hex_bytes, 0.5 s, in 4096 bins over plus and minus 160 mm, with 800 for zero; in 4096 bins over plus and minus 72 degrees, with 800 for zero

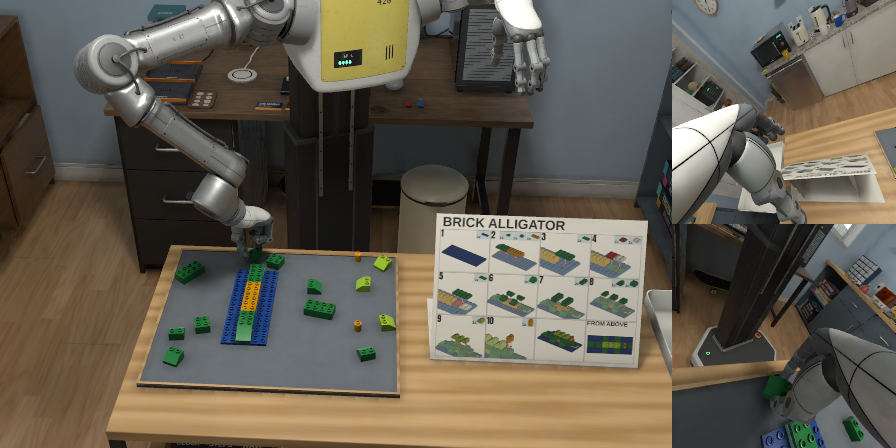R -188 1178 1538, 0 100 0, 70 0 71, 13, tips 15 30 134, 16 71 135, 7 47 74, -11 44 66. L 325 670 1412, 0 100 0, -36 0 93, 104, tips 9 10 133, 25 -112 135, 6 -113 135, -11 -113 131. Base. Camera 1222, 0 58 81, 100 -1 0

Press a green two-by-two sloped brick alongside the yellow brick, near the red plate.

6485786CF8027F75B6FF87F37FF7F48097FF7F38028027BA8008117C38007FE801800800800000800800800800800800800800800800800800800800800
